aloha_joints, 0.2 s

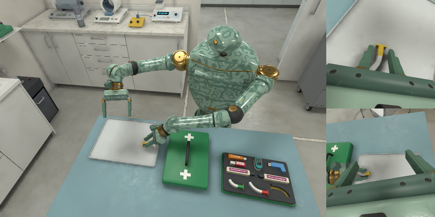R joints 69 70 -27 101 -119 83 -26, 612 -394 242, 70 32 -64, 42 -91 0, 110. L joints 96 -16 -101 55 -117 35 12, 582 -273 30, 35 -67 -66, -88 -47 0, 34. Torso joints 204. Base. Camera 1100 92 931, -63 -30 -72, -39 92 -4
[1.667, -0.287, -1.766, 0.963, -2.045, 0.619, 0.205, 0.31, 1.212, 1.220, -0.479, 1.758, -2.076, 1.446, -0.459, 1.00, 0.204, 0.000, 0.000, 0.000]

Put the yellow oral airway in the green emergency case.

[1.668, -0.288, -1.765, 0.961, -2.043, 0.620, 0.202, 0.00, 1.212, 1.220, -0.479, 1.759, -2.076, 1.446, -0.459, 1.00, 0.204, 0.000, 0.000, 0.000]
